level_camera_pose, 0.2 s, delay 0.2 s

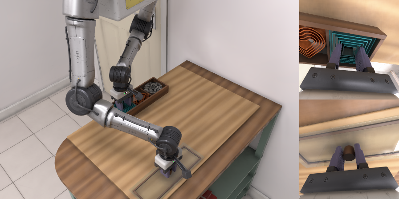R 42 888 600, 0 100 0, -71 0 -71, 28. L -151 867 951, 0 100 -1, -71 0 -70, 37. Base. Camera 928, -2 66 75, 100 3 0
R510722400500600500429500429028 L462717488500600499429500430037 B500500500

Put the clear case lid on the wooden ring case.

R510720400500600500429500429014 L462714488500600499429500430036
